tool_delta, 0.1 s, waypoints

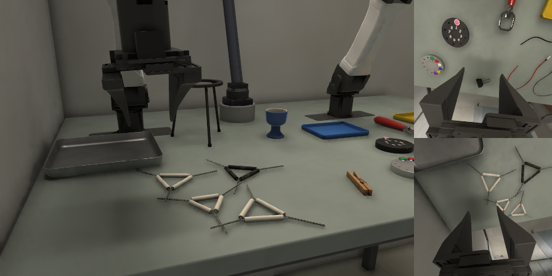R -80 102 446, 3 100 4, 96 -4 27, 56. L 482 114 620, -1 100 6, 95 -1 30, 75. Camera 223, 0 29 96, 100 1 0

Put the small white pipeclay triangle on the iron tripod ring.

R489505502500500500486
